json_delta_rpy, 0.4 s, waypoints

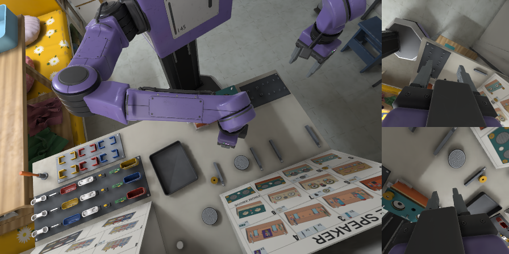R 520 -147 100, 0 0 -100, 67 -74 0, 36. L 466 198 141, 0 0 -100, 100 5 0, 63. Base. Camera 643 -291 685, -36 11 -93, 54 83 -11

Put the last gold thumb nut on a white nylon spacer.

{"right": {"position": {"x": 68.9, "y": -95.1, "z": -25.2}, "rotation": {"roll": -0.1, "pitch": -0.3, "yaw": 34.3}}, "left": {"position": {"x": 0.0, "y": 0.1, "z": -0.2}}}
